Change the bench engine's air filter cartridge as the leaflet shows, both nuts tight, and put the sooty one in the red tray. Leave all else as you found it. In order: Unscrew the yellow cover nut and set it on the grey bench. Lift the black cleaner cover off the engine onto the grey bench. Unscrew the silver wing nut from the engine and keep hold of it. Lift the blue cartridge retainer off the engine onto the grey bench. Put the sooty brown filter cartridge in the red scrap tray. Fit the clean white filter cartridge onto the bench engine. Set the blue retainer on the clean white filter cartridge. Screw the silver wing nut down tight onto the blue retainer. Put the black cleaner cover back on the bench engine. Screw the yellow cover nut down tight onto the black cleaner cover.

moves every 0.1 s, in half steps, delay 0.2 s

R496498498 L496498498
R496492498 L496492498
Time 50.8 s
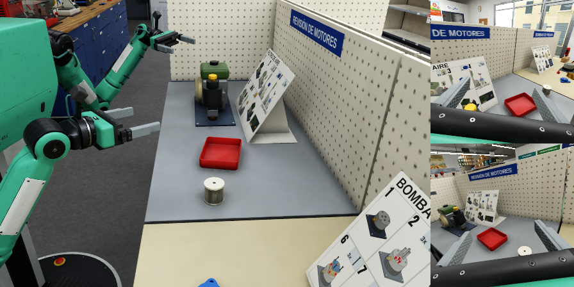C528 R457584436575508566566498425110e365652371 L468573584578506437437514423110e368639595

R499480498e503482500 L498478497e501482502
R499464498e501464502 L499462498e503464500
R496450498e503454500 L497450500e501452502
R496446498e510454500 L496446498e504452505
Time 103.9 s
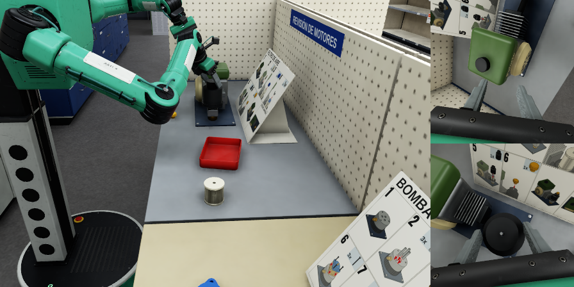C528 R496614590540586532562500422072e457593484 L475590643543590511411544486052e391547707

R498498498500500500490
R498488498500500500490
R498474498500500500490
R496458498
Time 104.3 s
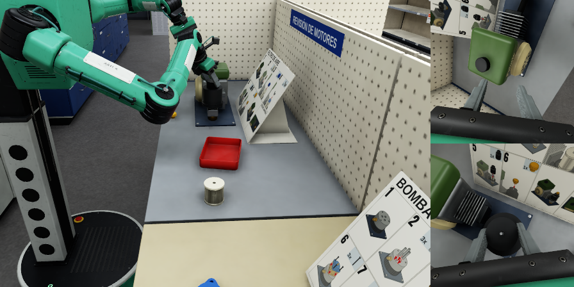C528 R496614590540586532563500422051e457593485 L475590643543590511411544486052e391547707

R496448498
R498436498
R498428498
R496422498
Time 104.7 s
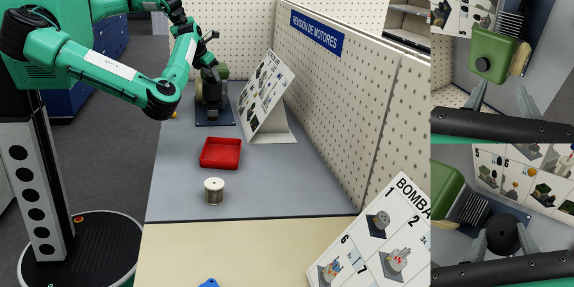C528 R496605590540586532562500422050e459588486 L475590643543590511411544486052e391547707

R496424498
R498434498
R498450498e507480512
R498468498
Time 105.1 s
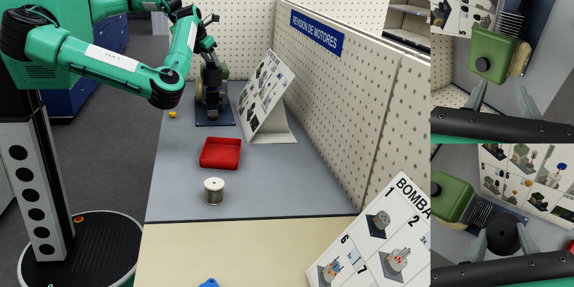C528 R496590590540586532562500422050e462580488 L475590643543590511411544486052e391547707

hold
hold
hold
hold
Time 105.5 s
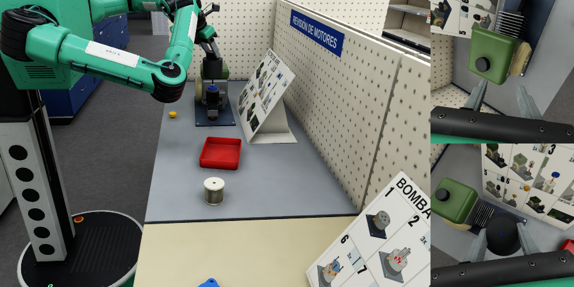C528 R496585590540586532562500422050e463578489 L475590643543590511411544486052e391547707

R506496470500502500500
R513494443500506500500
R523500413502508500500
R527512399500510500500
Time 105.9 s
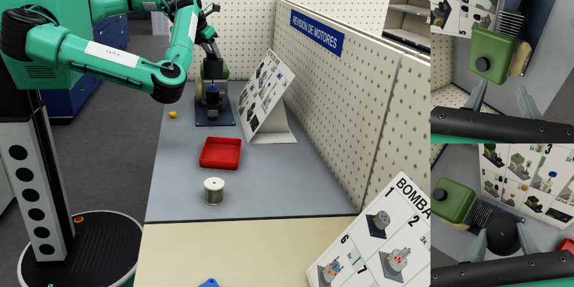C528 R497585586540586531562500421050e463578488 L475590643543590511411544486052e392547707

R529532397500510500500
R527550407500510500500
R522574425500512500500
R515590445498512500500
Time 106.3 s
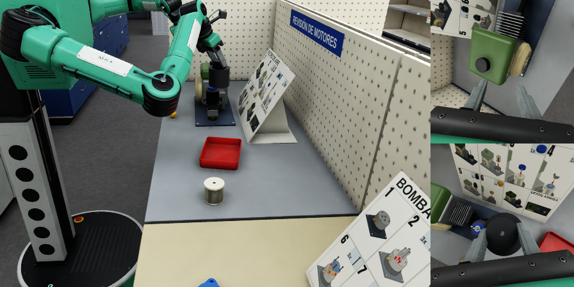C528 R503589566542586529556500417050e460581471 L475590643543590511411544486052e392547707

R508604466498512500500
R505608482500512498500
R500610492502510498500
R498606496500508500500
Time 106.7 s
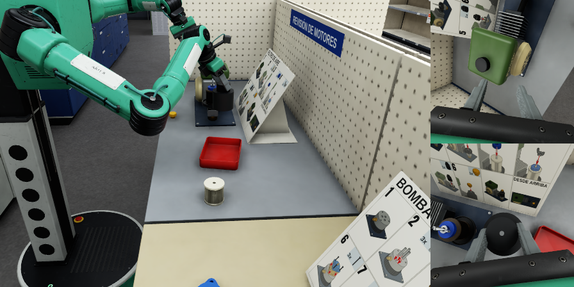C528 R507609557544586524549500413050e454590460 L475590643543590511411544486052e391547707

R498588496
R498568498
R498546498
R498528498
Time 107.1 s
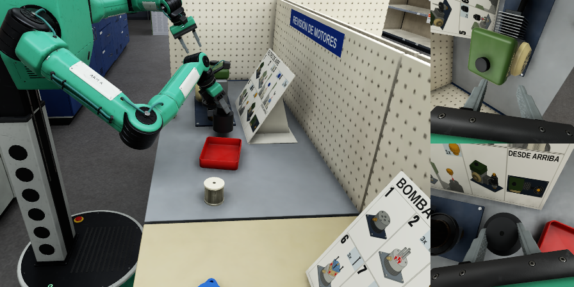C528 R507632556546586522544500410050e447601459 L475590643543590511411544486052e391547707

R498512498
hold
hold
R498500498500500500522
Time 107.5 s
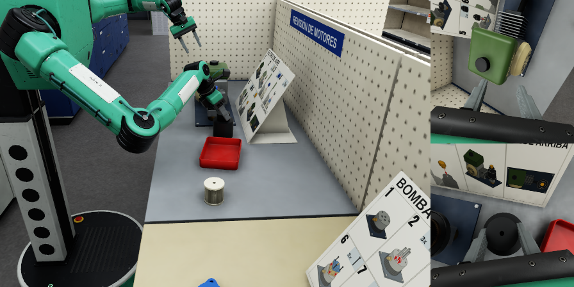C528 R507635556546586523544500410050e446603459 L475590643543590511411544486052e391547707

hold
hold
hold
hold
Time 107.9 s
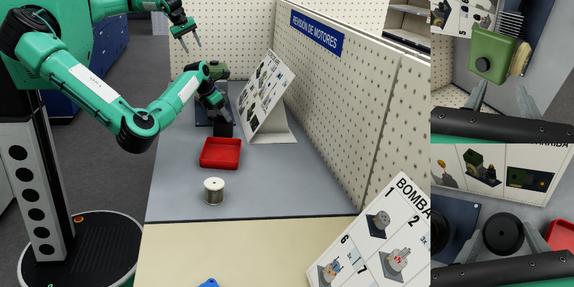C528 R507636556546586523544500410072e445603459 L475590643543590511411544486052e391547707

hold
R488472493 L507498476498502504500
R481442489 L517498453498502508500
R481414487500502500500 L528500427499502514500
R481398485500506504500 L535500410499504518500e609492448
R476394471500508506500e520466497 L539500400497504520500e612490436
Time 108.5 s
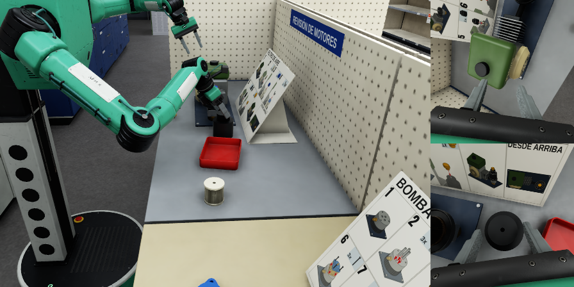C528 R505628555546586522544500410072e447600457 L477590637539592510409540486052e402547703

R462406454498510506500 L537500398497504518500e608494430
R448432431498510506500 L535500398497504518500e602500423
R438452415498510506500 L537498398495504520500e594500419
R435472408498508506500 L537504398495504520500e587504414
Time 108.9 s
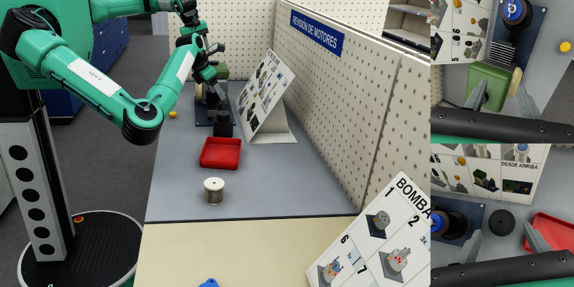C528 R499608548545587519539500408072e449593453 L486590616526596507404526488052e425546688

R439478413498508504500 L535512402495506520500e579508412
R450484431498508504500 L528532417495506520500e562518421
R464488454e484482457 L521550439495506520500e545528436
R479492479498502502500e493480474 L510554466495504516500
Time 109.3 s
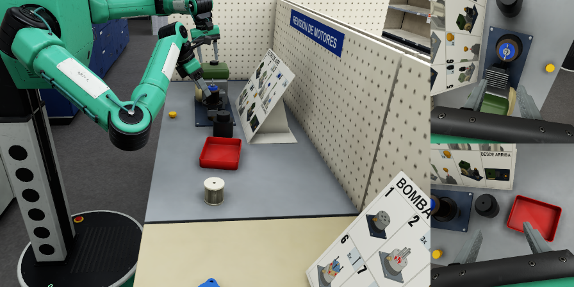C528 R487602532543589516534500406072e444592441 L493592598513599504401513491052e438546675

L501544486495502510500
L496522498498500504500
R498500502
hold
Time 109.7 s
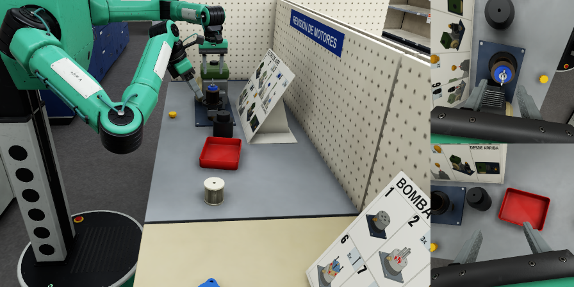C528 R483600525543589514532500405072e442589435 L496603589500600500400500493052e444552666

hold
hold
L500498502
R498498502 L500498504
